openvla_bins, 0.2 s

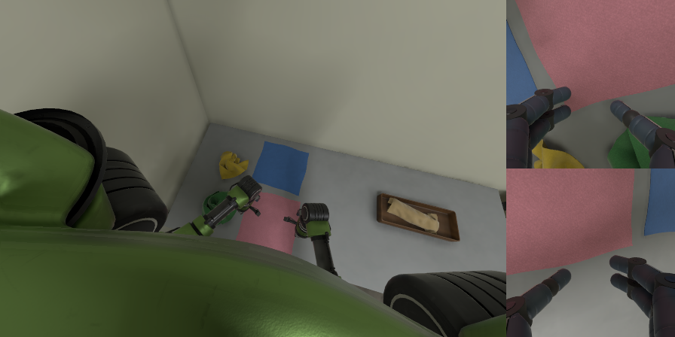R 215 249 871, 8 10 99, 28 -96 8, 43, tips 0 -31 145, 12 29 146, -12 30 147. L -11 171 913, 22 20 95, -67 75 0, 44, tips 0 31 145, 12 -30 147, -12 -29 147. Base. Head 18 66. Camera 1783, 0 -41 -91

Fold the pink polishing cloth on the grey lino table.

124 132 128 124 126 126 88 128 128 128 128 128 128 128 128 128 125 137 125 127 115 103 89 128 128 128 128 128 128 128 128 128 128 128 128 128 128
